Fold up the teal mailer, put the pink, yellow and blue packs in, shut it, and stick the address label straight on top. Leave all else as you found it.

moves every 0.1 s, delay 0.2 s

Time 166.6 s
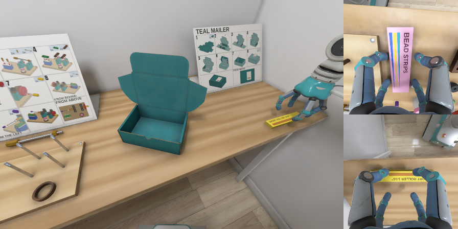C543 R614577334500600500410500544069t500459623i541500623m500541623r459500623e625504265 L373583261500600500464500407075t500545623i544500624m500456623r456500623e361498197 E501543

R500511500
R500509500 L500499500
R500505499
hold
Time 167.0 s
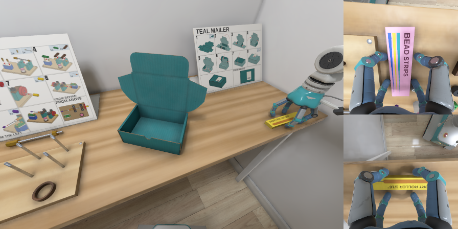C543 R614584333500600500410500544069t500459623i541500623m500541623r459500623e623507266 L373584261500600500464500407075t500545623i544500624m500456623r456500623e361498197 E501543

hold
Rt500504500i496500500m500496500r504500500 Lt500496500i496500500m500504500r504500500
R500499500t500505500i495500500m500495500r505500500 L500500500t500495500i495500500m500505500r505500500
Rt500505500m500495500 Lt500495500m500505500r505500500
R499498499t500505500i495500500m500495500r505500500 L500499499t500495500i495500500m500505500r505500500
